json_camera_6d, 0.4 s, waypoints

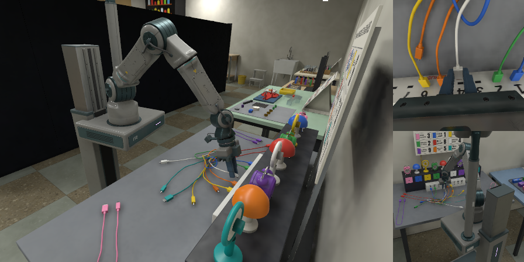R 146 165 797, 24 95 22, 57 -32 76, 17. Camera 526, 4 -91 -42
{"arm": {"position": [0.146, 0.165, 0.797], "rotation": [-0.790, 0.058, 0.611, 0.565, -0.317, 0.761], "gripper": 0.017}}

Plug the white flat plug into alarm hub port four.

{"arm": {"position": [0.151, 0.170, 0.797], "rotation": [-0.799, 0.063, 0.598, 0.551, -0.322, 0.770], "gripper": 0.000}}
